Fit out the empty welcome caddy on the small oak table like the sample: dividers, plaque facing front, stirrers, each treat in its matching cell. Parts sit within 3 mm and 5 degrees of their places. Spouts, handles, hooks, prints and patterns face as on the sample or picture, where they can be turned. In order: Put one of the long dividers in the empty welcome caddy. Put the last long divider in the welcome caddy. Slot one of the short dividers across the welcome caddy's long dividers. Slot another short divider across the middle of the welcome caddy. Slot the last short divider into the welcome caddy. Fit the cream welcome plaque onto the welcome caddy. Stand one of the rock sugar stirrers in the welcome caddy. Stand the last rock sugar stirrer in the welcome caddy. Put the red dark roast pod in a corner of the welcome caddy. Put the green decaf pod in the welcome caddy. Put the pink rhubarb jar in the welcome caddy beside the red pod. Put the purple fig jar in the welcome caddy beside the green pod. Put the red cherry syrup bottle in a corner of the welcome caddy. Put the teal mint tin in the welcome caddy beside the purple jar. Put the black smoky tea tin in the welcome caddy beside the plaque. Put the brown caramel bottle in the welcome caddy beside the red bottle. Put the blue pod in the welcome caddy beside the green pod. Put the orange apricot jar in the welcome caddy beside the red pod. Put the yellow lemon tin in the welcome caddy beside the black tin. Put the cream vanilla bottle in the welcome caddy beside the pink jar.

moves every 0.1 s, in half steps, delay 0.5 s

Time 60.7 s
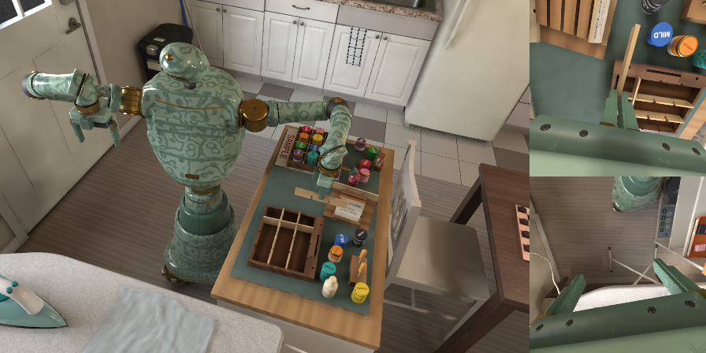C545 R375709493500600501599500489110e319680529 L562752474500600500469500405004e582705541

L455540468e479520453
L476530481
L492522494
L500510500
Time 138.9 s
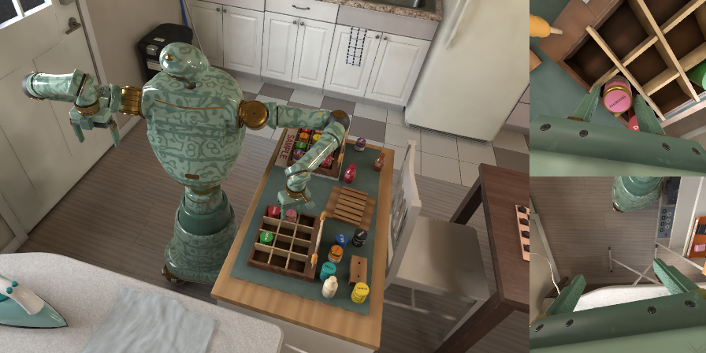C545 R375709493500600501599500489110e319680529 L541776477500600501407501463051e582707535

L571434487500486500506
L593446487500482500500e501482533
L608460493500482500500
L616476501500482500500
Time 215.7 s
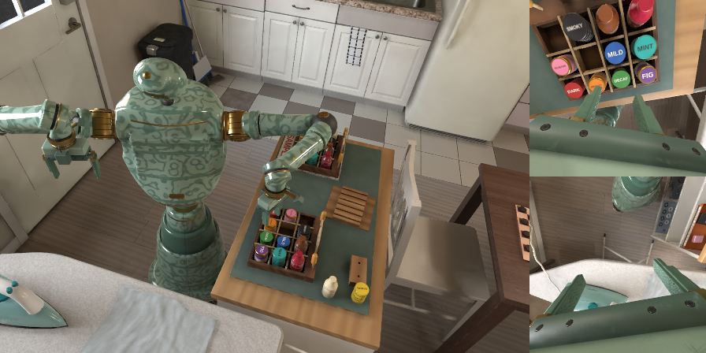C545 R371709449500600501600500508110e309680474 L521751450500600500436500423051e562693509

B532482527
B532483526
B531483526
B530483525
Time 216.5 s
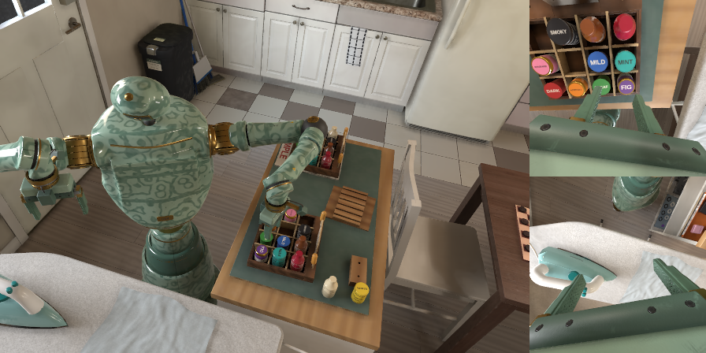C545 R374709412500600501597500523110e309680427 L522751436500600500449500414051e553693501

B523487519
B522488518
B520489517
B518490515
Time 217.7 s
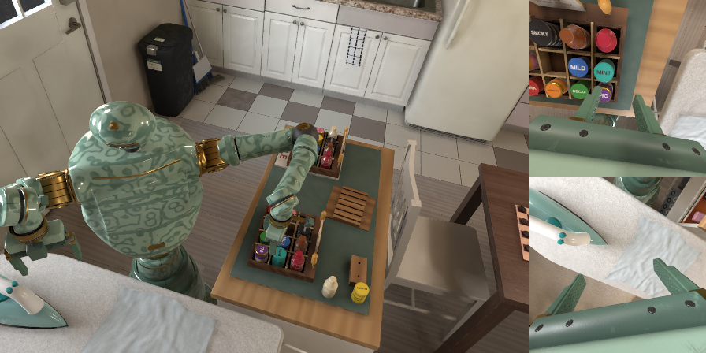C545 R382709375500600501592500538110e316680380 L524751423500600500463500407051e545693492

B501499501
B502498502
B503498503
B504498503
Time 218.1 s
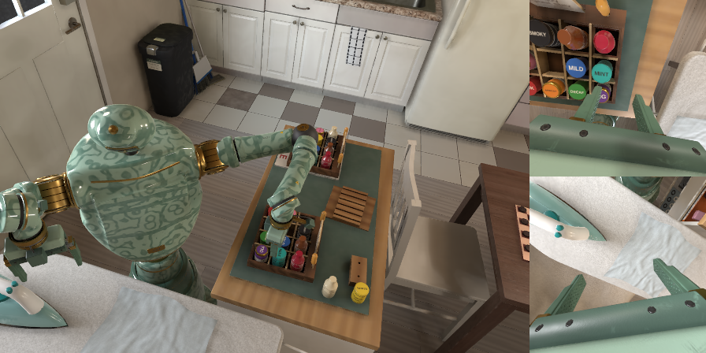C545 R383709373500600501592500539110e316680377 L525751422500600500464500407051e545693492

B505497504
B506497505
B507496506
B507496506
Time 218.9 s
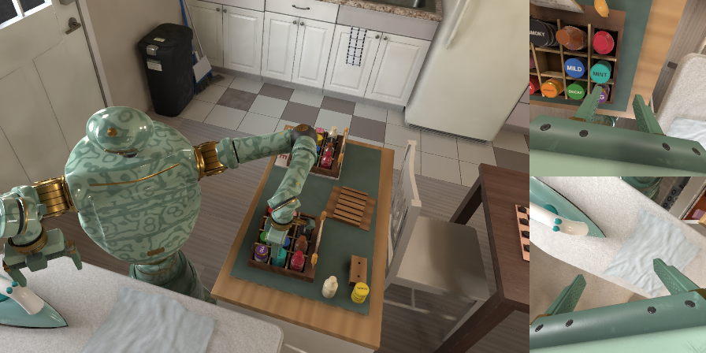C545 R385709369500600501591500541110e318680371 L525751421500600500466500406051e544693491

B509494508
B509495508
B509495508
B510495508
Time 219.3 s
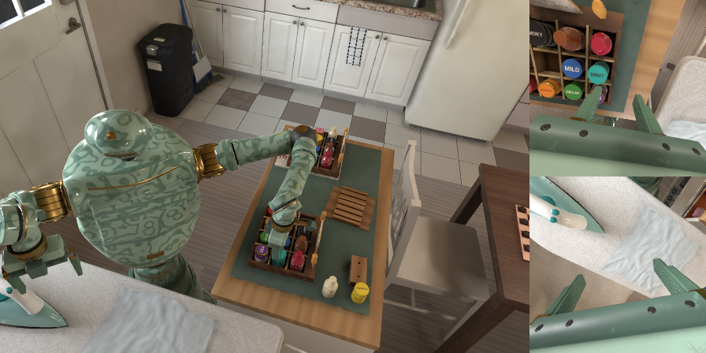C545 R386709365500600501590500543110e319680366 L526751419500600500468500405051e543693489

B510495507
B509495507
B508494507
B508495507
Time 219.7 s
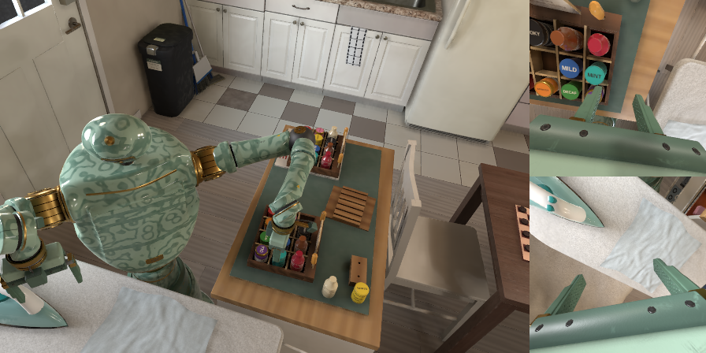C545 R388709360500600501589500545110e321680359 L526751418500600500470500405051e542693488

B508495507
B508496507
B507496506
B506497505
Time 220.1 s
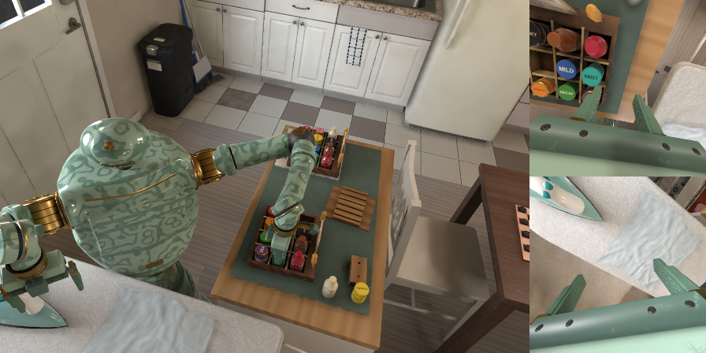C545 R390709355500600501588500547110e323680353 L527751415500600500472500404051e541693486

B506497504
B505497504
B504497503
B503498503
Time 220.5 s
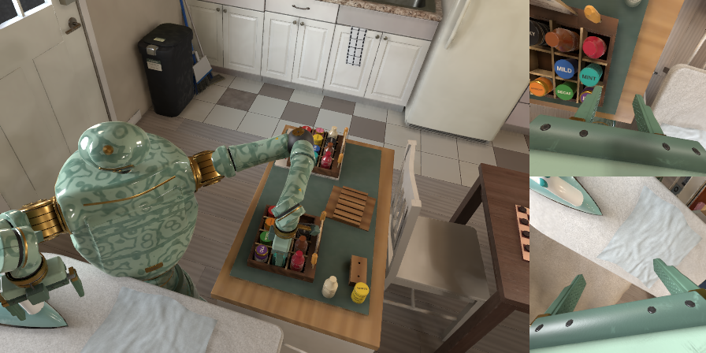C545 R392709350500600501587500549110e325680347 L528751414500600500474500403051e540693485

hold
hold
hold
B501500501
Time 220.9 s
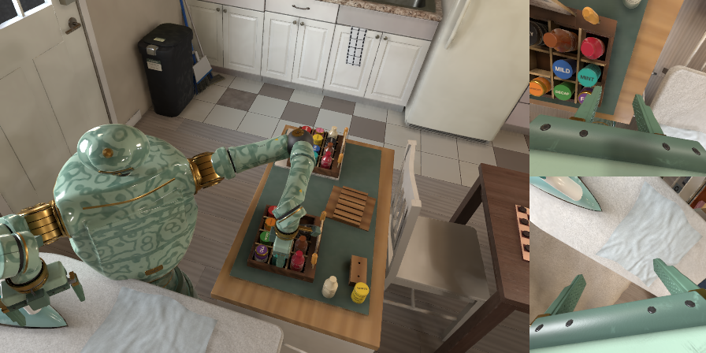C545 R393709348500600501587500550110e326680344 L528751413500600500475500403051e540693484

hold
B502499501
B502498501
B502498502
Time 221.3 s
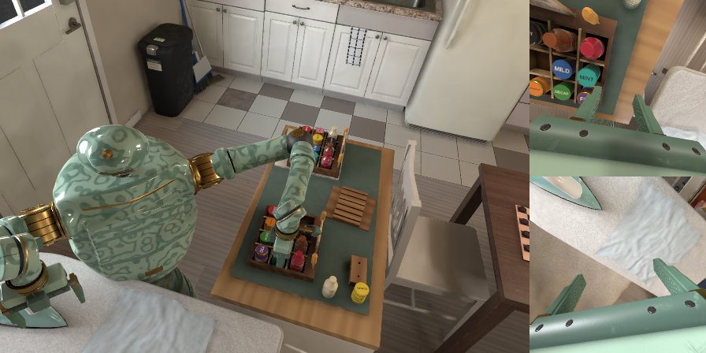C545 R394709348500600501587500550110e327680343 L528751413500600500475500403051e540693484

B502499502
B503499503
B504498503
B504497503
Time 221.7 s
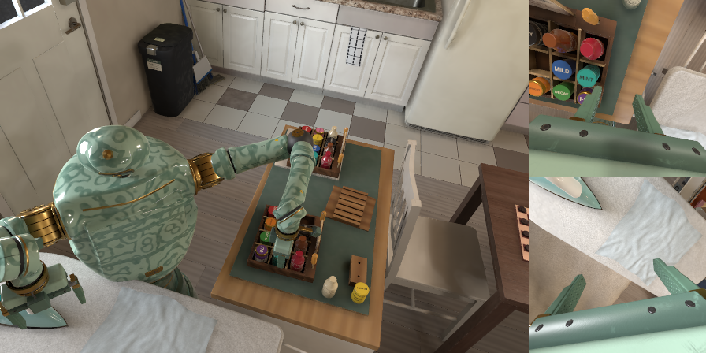C545 R394709347500600501586500550110e327680342 L528751413500600500476500403051e540693484

B504497503
B504498504
B505498504
B505497504
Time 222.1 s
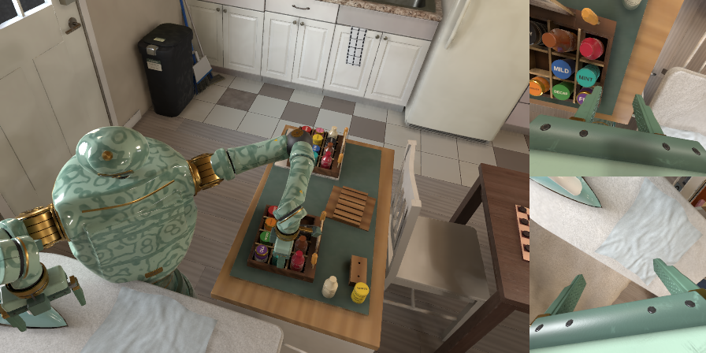C545 R395709345500600501586500551110e328680340 L529751412500600500476500403051e539693484

B505497504
B504497504
B504497504
B505498504
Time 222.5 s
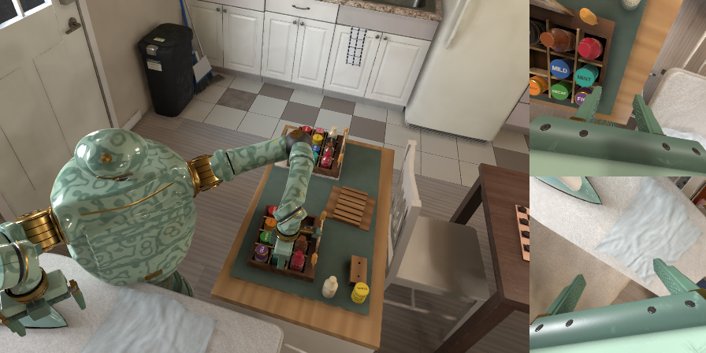C545 R396709343500600501586500552110e329680337 L529751412500600500477500403051e539693483

B505498503
B499500500
hold
hold
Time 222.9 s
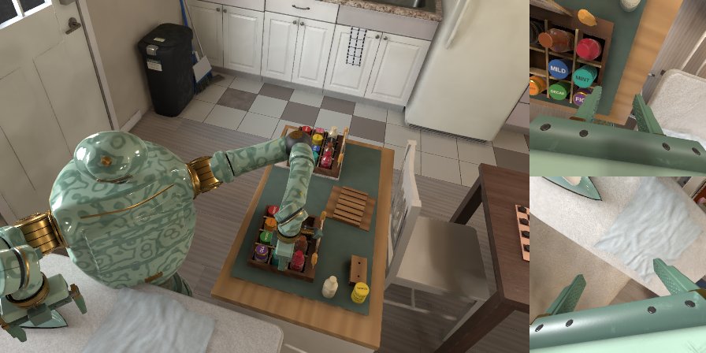C545 R397709340500600501585500553110e330680334 L529751411500600500479500402051e538693482

hold
hold
hold
hold
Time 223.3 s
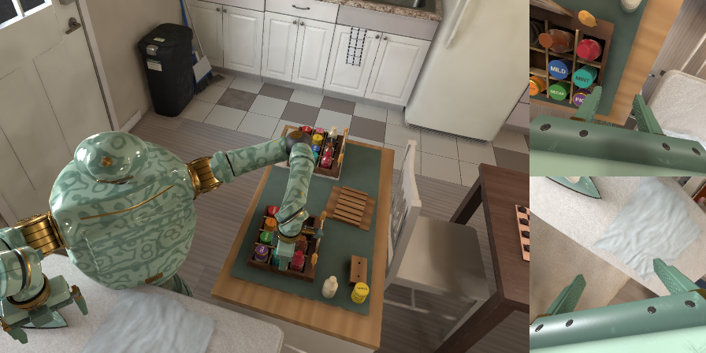C545 R397709340499600501585500553110e331680333 L529751411500600500479500402051e538693482

hold
hold
hold
hold
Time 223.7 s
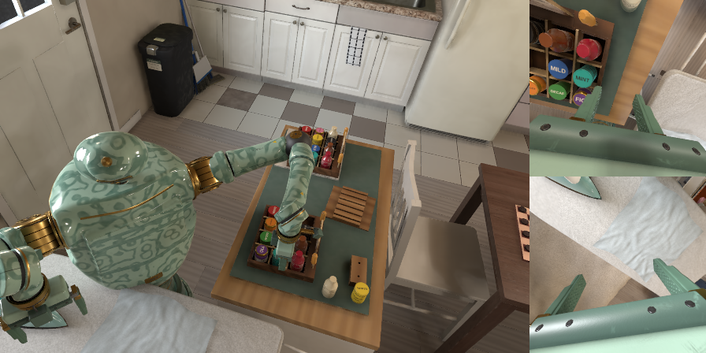C545 R397709340500600501585500553110e331680333 L529751411500600500479500402051e538693482

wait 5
B499501499
B497502498
B496502496
B496502496
B500500501
L511502494500498500500
L530504488500492500506
L557508478500486500500
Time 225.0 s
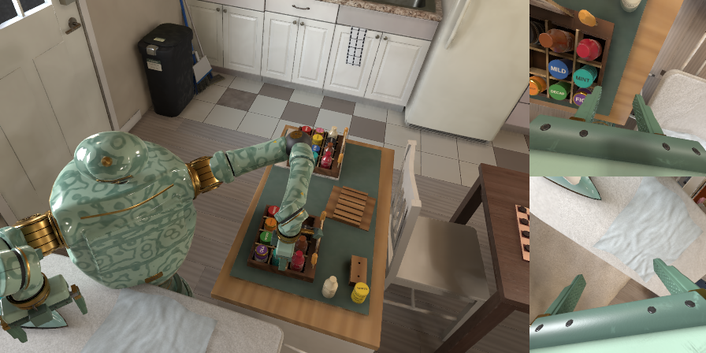C545 R397709341500600501585500553110e330680335 L529751411500600500478500402051e538693483

L582512473500480500500
L604518469500474500500
L616520464499470499500
L623522466499466499500e508502445
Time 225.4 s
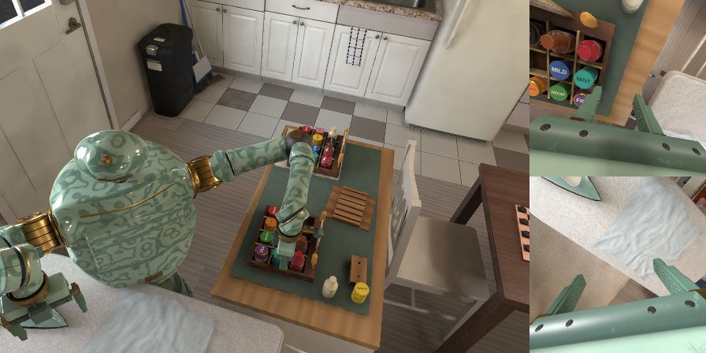C545 R397709341500600501585500553110e330680335 L532751410500600500481500402057e538693482

L623522472499462499500e506504438
L623526480499456499500e505510434
L623530489500450497500e504518426
L610538496500448497500
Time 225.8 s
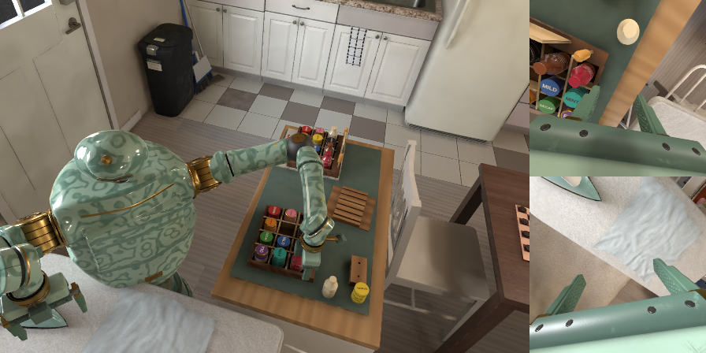C545 R397709341500600501585500553110e330680335 L553755404500600501499501400057e540691474

L595540502500448497500
L565534506500460497500
L537524506500474497500
L517512503
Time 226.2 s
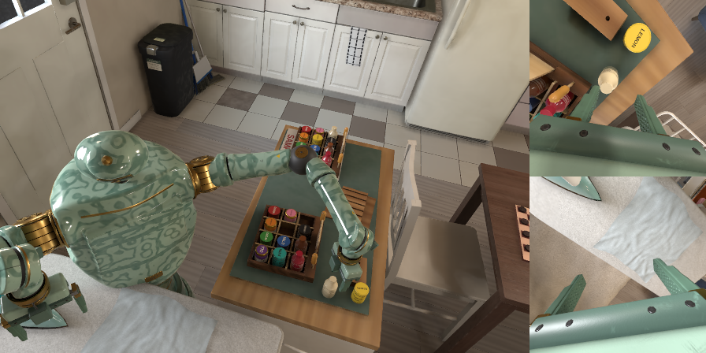C545 R397709341500600501585500553110e330680335 L579761399499600501530501405057e541693459

L506504503499496499500
hold
hold
L500498500
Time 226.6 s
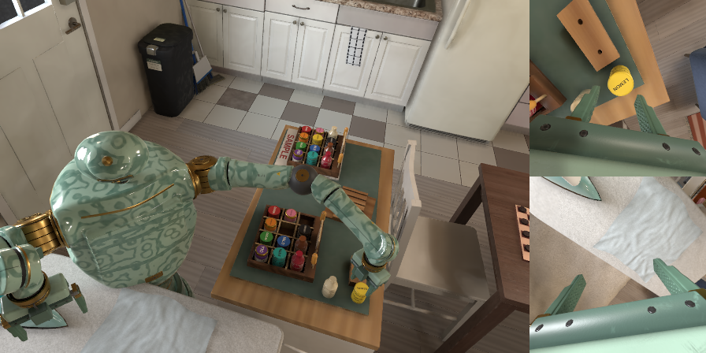C545 R397709341500600501585500553110e330680335 L593768400499600501556502417057e541700447

hold
L500500500
L501504501e497494494
L500508503e497492494
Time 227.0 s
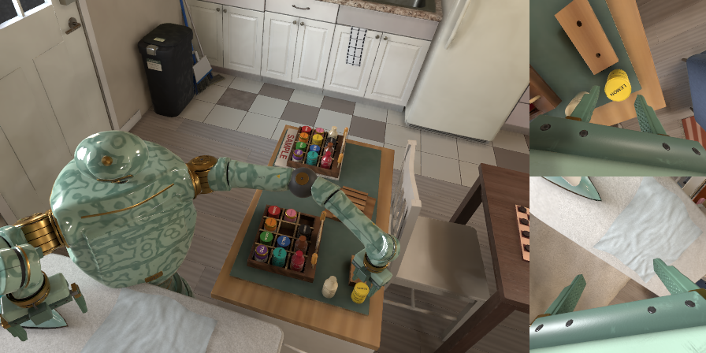C545 R397709341500600501585500553110e330680335 L594769400500600501558501418057e541700447

L501514501e497498491
L501522501500498500496e497502489
L501526501e496502487
L500524500500500500496e494500489
L500518500e496500487
L500510503e496498493
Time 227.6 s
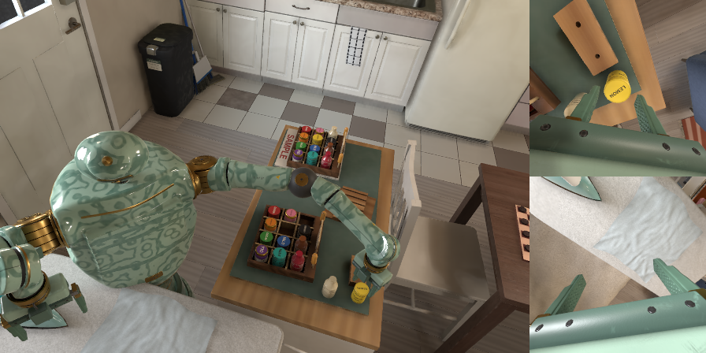C545 R397709341500600501585500553110e330680335 L594770401500600501558501418057e540699446

hold
R500500500
L500502500
hold
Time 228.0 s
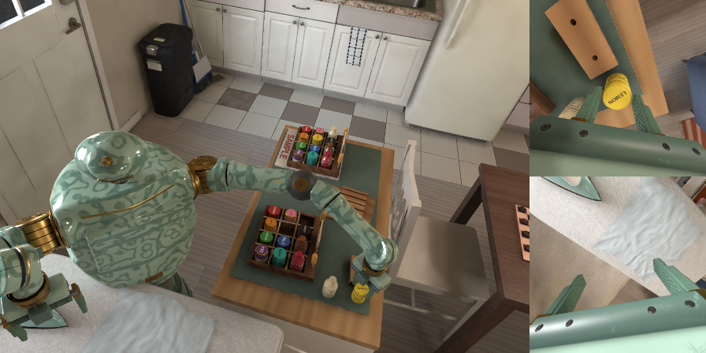C545 R397709341500600501585500553110e330680335 L595775401500600501558501419049e540700443

hold
hold
L500498500500500500508
hold
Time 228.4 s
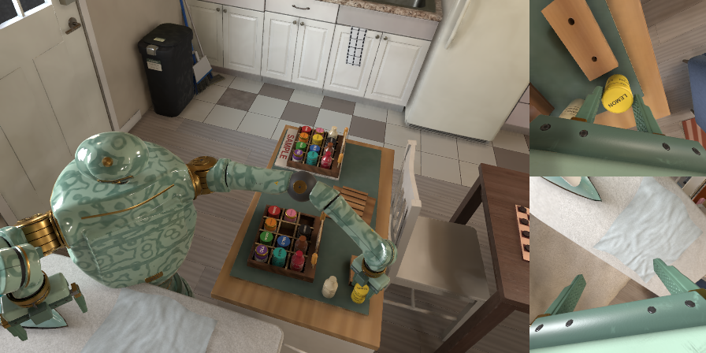C545 R397709341500600501585500553110e330681335 L595776401500600501558501419049e540700442

hold
hold
L499496499
L497486500
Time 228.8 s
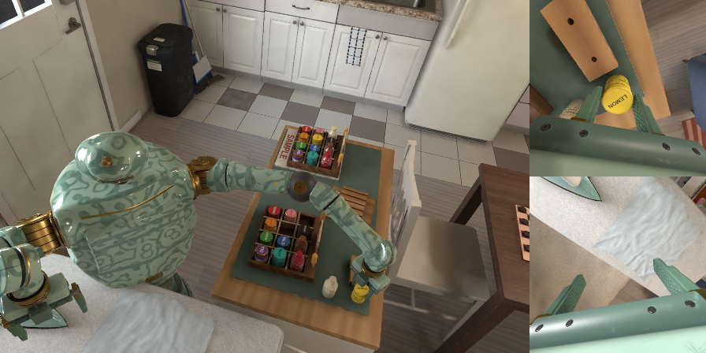C545 R397709341500600501585500553110e330681335 L595777401500600501558501419058e540700442

L499476501
L500468500e503490511
L500468500e504494513
L500500500
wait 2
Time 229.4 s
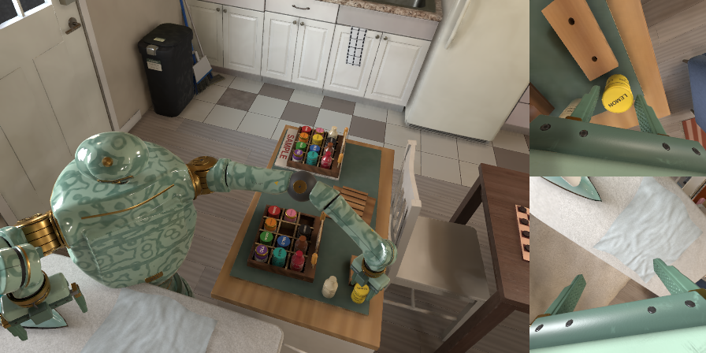C545 R397709341500600501585500553110e330681335 L595775401500600501558501419057e540699443

hold
hold
hold
B499500499
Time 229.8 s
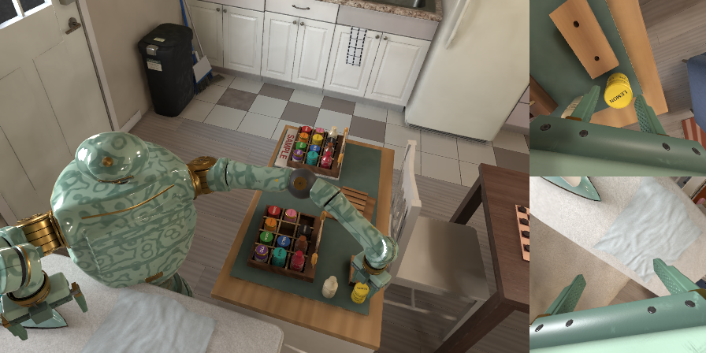C545 R397709342500600501585500553110e330681335 L595773401500600501558501419057e540698444

L501498501500498500500 B498501497
L501498504 B496503494
L503496509500496500500 B494504492
L506496511499496499500 B492505490
L507498513499494499500 B490506488
L507500513500494500500 B489507486
L508500514500494500500 B488508485
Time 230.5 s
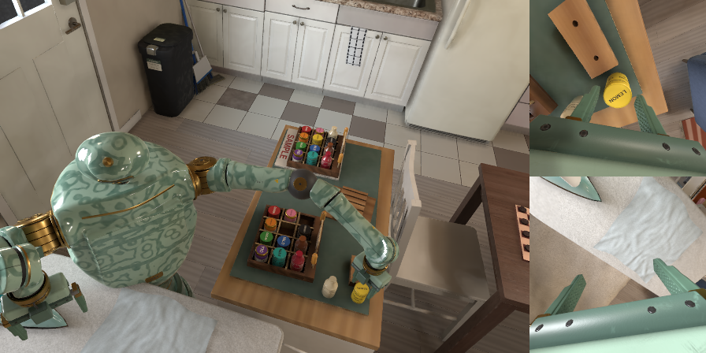C545 R396709342499600501585500552110e329681337 L595773401500600501559501419057e540699444

L508500514500494500500 B488508484
L510500516500492500500 B488508483
L510500513500492500500 B488508483
L510500513500494500500 B488508484
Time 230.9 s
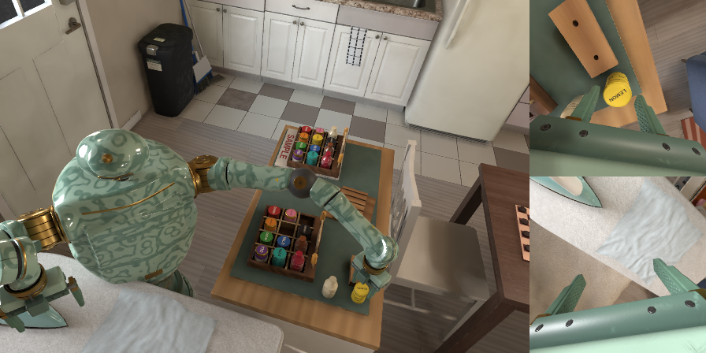C545 R393709347500600501587500549110e326681345 L595772401500600500559500419057e540698445

L508500514500494500500 B488507486
L508500514500494500500 B490507487
L506500511500496500500 B491506488
L504500507500496500500 B492505490
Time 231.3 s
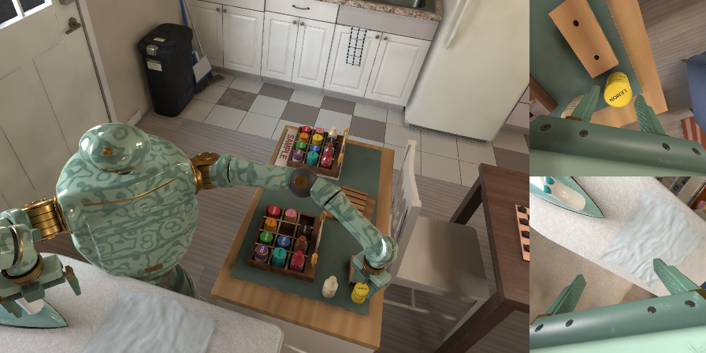C545 R388709354500600501589500545110e321681356 L595772401500600501559500419057e541699446

L503500506 B494503493
L503498506500498500500 B497502495
L501500501 B499501497
hold
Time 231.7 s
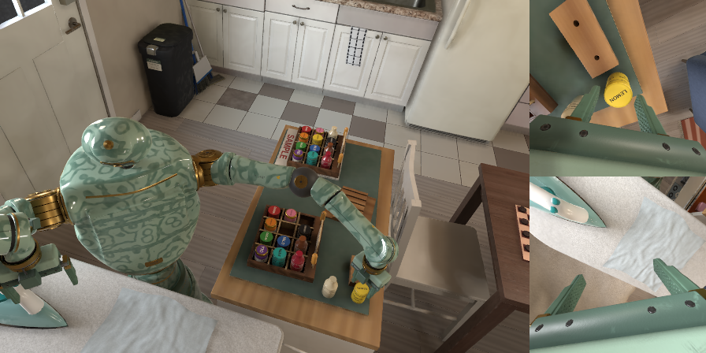C545 R384709361500600501591500541110e317681365 L595772401500600500559500419057e542700447

hold
hold
L500500503
L500504503500500500496
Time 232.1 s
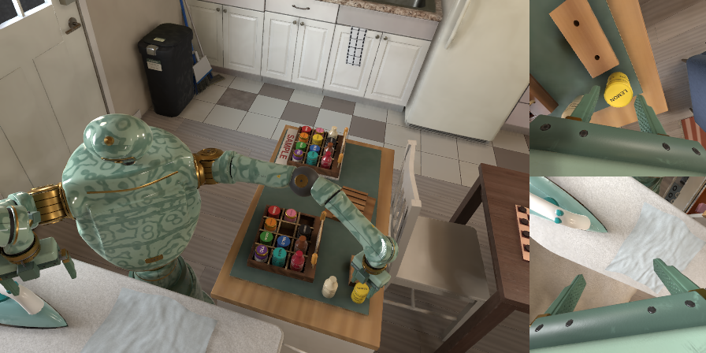C545 R383709364500600501592500539110e316681368 L594772401500600500558500419057e542700447

L501512504
L501518504
L500516503500500500496
L499510501
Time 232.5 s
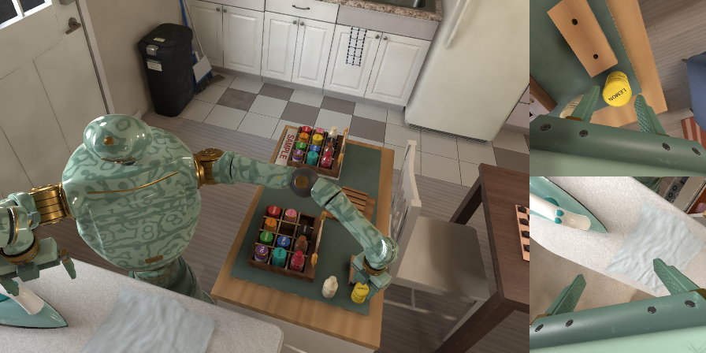C545 R383709364500600501592500539110e316681368 L594772401500600501558500419057e542700447

hold
hold
L500500500500500500496
hold
